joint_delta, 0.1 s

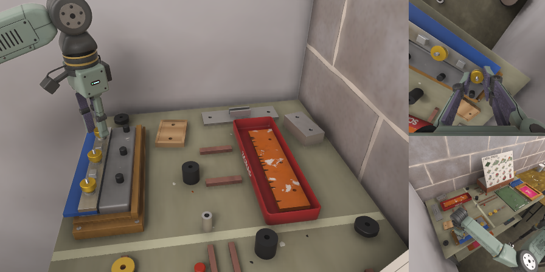R joints -45 100 79 77 82 102 167, 811 56 81, 0 0 -100, 36 93 0, 26. Torso joints 618. Base. Camera 391 -442 484, 71 39 -59, 47 -88 -3

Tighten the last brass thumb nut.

R501500500500500500501492 B500500500
